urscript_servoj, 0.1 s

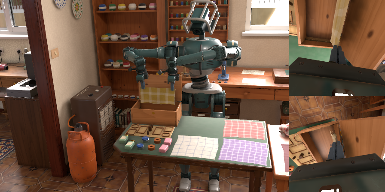R joints 115 90 -114 123 -79 104 -53, 275 -388 1007, -27 1 -96, -96 5 27, 2. L joints 104 -16 -102 80 -57 74 -4, 283 -181 1006, -28 -6 -96, -96 5 28, 2. Torso joints 424. Base. Camera 2380 136 1740, -91 -22 -35, -22 97 -5
servoj([2.0126, 1.5702, -1.9833, 2.1501, -1.3867, 1.8177, -0.9183]) # right
rq_move(250) # right
servoj([1.8153, -0.2735, -1.7785, 1.3975, -0.9894, 1.2834, -0.0708]) # left
rq_move(250) # left
set_torso([0.424])
set_base([0.000, 0.000, 0.0000])

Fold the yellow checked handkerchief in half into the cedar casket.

servoj([1.9481, 1.5816, -2.0208, 2.1671, -1.4375, 1.7532, -0.9217]) # right
rq_move(253) # right
servoj([1.7591, -0.2817, -1.8180, 1.4018, -1.0090, 1.2466, -0.0734]) # left
